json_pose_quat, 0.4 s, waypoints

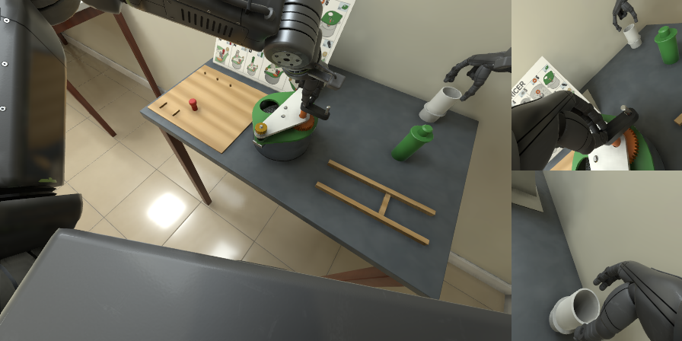R 686 -451 112, 1 0 -100, 98 20 0, 63, tips 13 2 104, 20 77 106, 5 77 105, -9 33 55, -18 33 50. L 499 -41 167, 1 0 -100, -89 45 -1, 3, tips 13 -32 104, 20 -47 105, 5 -48 105, -8 -34 56, -18 -33 50. Base. Head 10 60. Camera 118 10 487, 49 9 -87, 17 -98 0
{"right": {"position": [0.686, -0.451, 0.112], "rotation": [0.002, 0.631, 0.775, 0.001], "gripper": 0.063, "thumb": [0.013, 0.002, 0.104], "index": [0.020, 0.077, 0.106], "middle": [0.005, 0.077, 0.105], "ring": [-0.009, 0.033, 0.055], "little": [-0.018, 0.033, 0.050]}, "left": {"position": [0.499, -0.041, 0.167], "rotation": [0.002, -0.526, 0.850, -0.003], "gripper": 0.003, "thumb": [0.013, -0.032, 0.104], "index": [0.020, -0.047, 0.105], "middle": [0.005, -0.048, 0.105], "ring": [-0.008, -0.034, 0.056], "little": [-0.018, -0.033, 0.050]}, "base": [0.000, 0.000, 0.000], "head": [0.176, 1.047]}

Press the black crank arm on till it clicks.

{"right": {"position": [0.687, -0.450, 0.111], "rotation": [0.002, 0.631, 0.775, 0.000], "index": [0.021, 0.077, 0.105], "middle": [0.005, 0.078, 0.105], "little": [-0.017, 0.033, 0.050]}, "left": {"position": [0.499, -0.040, 0.153], "rotation": [0.001, -0.527, 0.850, 0.000], "gripper": 0.007, "thumb": [0.013, -0.029, 0.106], "index": [0.020, -0.048, 0.105], "little": [-0.018, -0.034, 0.050]}}
